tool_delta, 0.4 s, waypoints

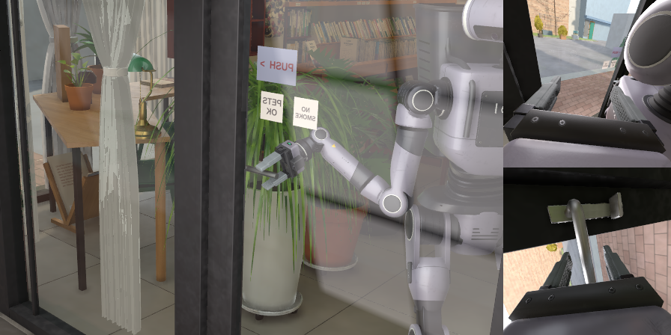R 55 553 1792, -77 43 -48, 29 90 33, 59. L 796 172 1591, -97 10 -23, -23 3 97, 94. Camera 1473, 1 28 96, 100 -3 0

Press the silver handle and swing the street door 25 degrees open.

R500500506500500498500 L500500500
